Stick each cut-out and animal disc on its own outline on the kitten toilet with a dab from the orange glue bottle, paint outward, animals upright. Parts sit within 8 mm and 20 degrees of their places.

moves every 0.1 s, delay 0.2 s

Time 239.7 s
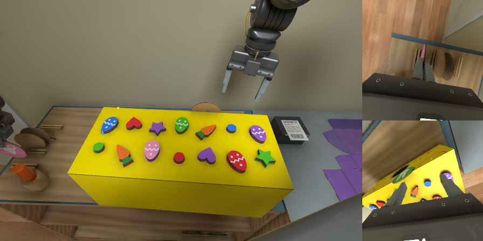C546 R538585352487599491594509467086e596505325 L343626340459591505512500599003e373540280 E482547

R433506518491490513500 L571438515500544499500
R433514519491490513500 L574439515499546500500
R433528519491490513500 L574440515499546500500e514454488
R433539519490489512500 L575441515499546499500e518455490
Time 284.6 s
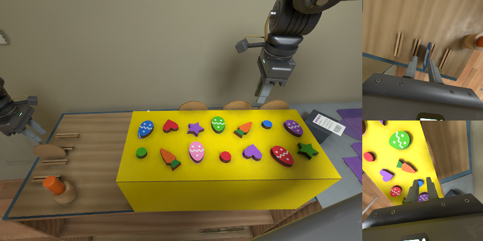C546 R558585346500600500513500599020e610504315 L370634350520598503514500401028e384547289 E482547

hold
hold
hold
L501501494500499500500
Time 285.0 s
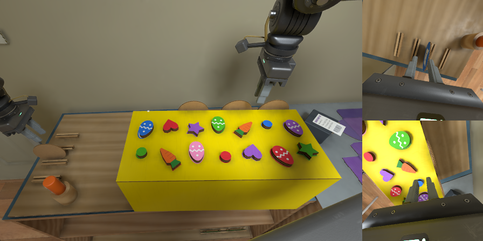C546 R558585346500600500513500599020e610504315 L369634350521598503514500401028e384547289 E482547

L503505489500498500500
R499500500 L503512489500498500500
L503519492500498500500
L502525495
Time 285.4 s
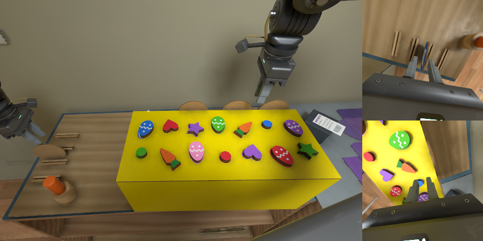C546 R558585346500600500513500599020e610504315 L370636347520598503516500401028e380546286 E482547

L501525498
L500519500
L500510501
L500503500
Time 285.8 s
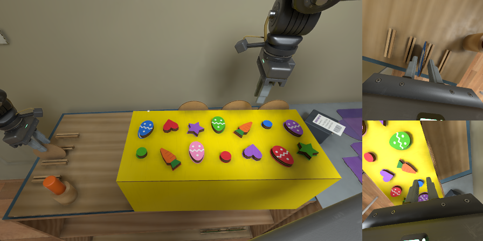C546 R557585346500600500513500599020e610504315 L371645345520598503517500401028e379552286 E482547

hold
L500500499500500500472
L500500500
hold
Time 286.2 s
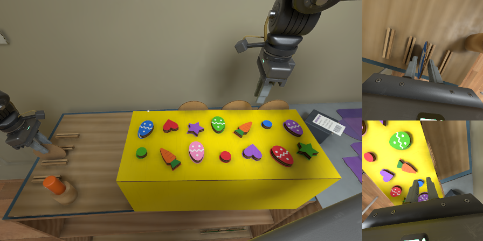C546 R557585346500600500513500599020e610504316 L371646346520598503517500401028e379552286 E482547

hold
hold
hold
hold
hold
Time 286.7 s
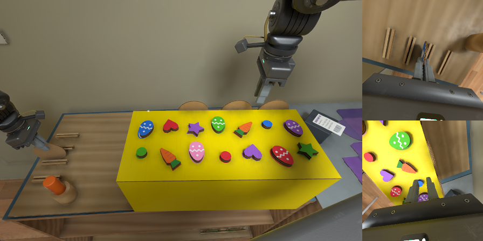C546 R557585346500600500513500599020e610504316 L371646346520598503517500401003e379552286 E482547

R496500501500502500540 L500494500
R488500503500506500540 L500486500
R472499508500514500540 L501470500501500500500
R457499513498522499540 L505455500
R446499516494528497540 L519443503500501500500
R442501516489530496539 L536440505499502500500
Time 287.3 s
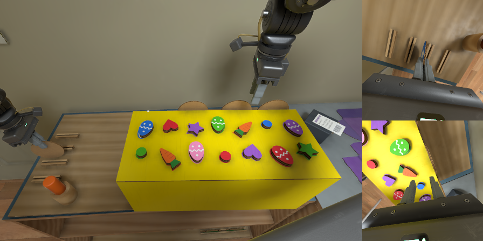C546 R550585349500600500526500596050e600502321 L371638346520598504517501401003e377544284 E482547

R440505514483530496500e425507527 L554439507499503500500
R439511513478530498500e421513524 L567437509499503499500
R439523513476529501500e427529524 L573437509499503499500
R438534515476528503500 L573438509499503500500
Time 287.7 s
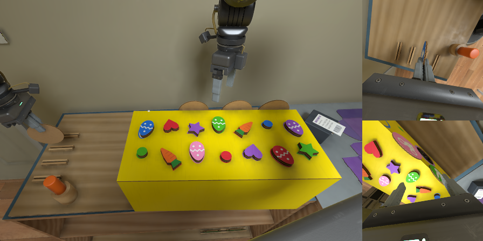C546 R526586355502598480564514576096e570504332 L388614348520598504515501401003e383525283 E482547

R438543515477526506500 L573440509500503500500
R436546515478525509500 L574443510500503500500
R436547513480523512500 L573456509500503499500
R437545511482521514500 L572472509499503499500
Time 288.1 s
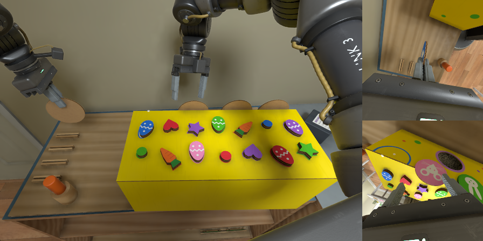C546 R500600360484585451585537537096e544527340 L417588351520598503511501401003e398510286 E482547

R441543506485515514500 L571487509499503500500
R448539502489508512500 L571496510500503500500
R465528499494502508500 L571503509501503499500
R480517499 L570508508501503499500
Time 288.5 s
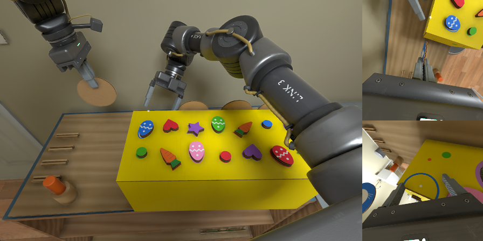C546 R475618363457566438582557504096e528555340 L446578355520598501506500400003e419507291 E482547

R493506500500500502500 L563523507500503500500
R499502500 L553539507e536532517
L533551505500501500500e515536516
L514552503e499534513
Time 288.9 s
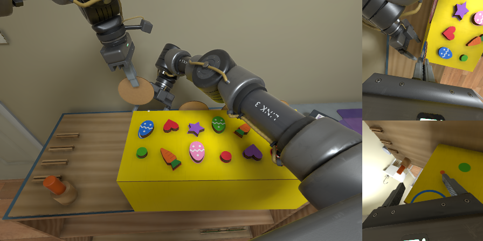C546 R467624363454561436579561501096e523562338 L473585359520598500502500400003e438515298 E482547

L501538501
L498521500
L499508499
hold
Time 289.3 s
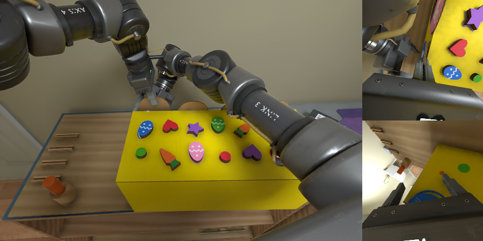C546 R467624363453561436579561501096e524562338 L479603359521598500502500400003e438525301 E482547

L501500500
hold
hold
hold
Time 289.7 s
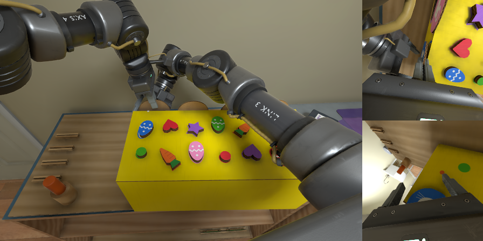C546 R467624363453561436579562501096e523562338 L479604360520598500502500400003e437526302 E482547

hold
L501499499
L502498497
L503498495
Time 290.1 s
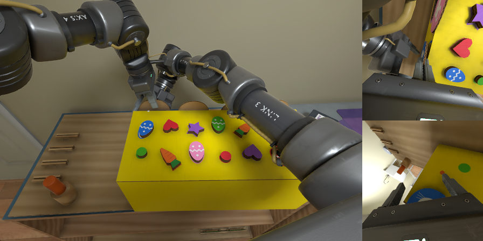C546 R467624363453561436579561501096e524562338 L479604360520598500502500400003e437526302 E482547

L502499493
L501499492
L500500493
L500500496
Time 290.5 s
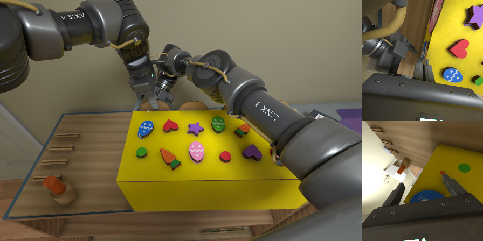C546 R467624363453561436579561501096e524562338 L480603357520598500502500400003e435525301 E482547

hold
hold
hold
hold
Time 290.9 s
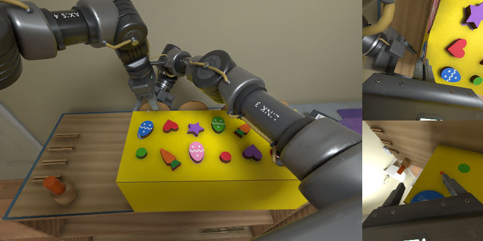C546 R467624363453561436579561501096e524562338 L480603356520598501502500400003e434524301 E482547

hold
R500498499 L500500500
R502496497499499500500 L500500502
R504493494496498500500 L500500503500500499500
R507492492494496500500
R508491491494495500500 L500500500
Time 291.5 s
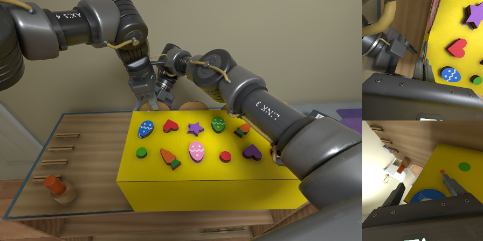C546 R468623362454560434579561501096e524561339 L480603357521598500502500400003e435525302 E482547

R509490491494495500500e507493504 L500500499
R506492492496497500500e508492504 L500500498
R504495495497498500500
R501498497
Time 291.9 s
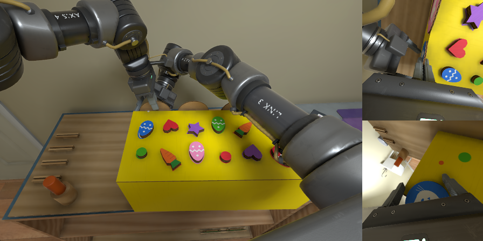C546 R471619358458555427579561501096e527559340 L480603357521598500502500400003e434525301 E482547

hold
hold
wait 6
L500500499500500500517
hold
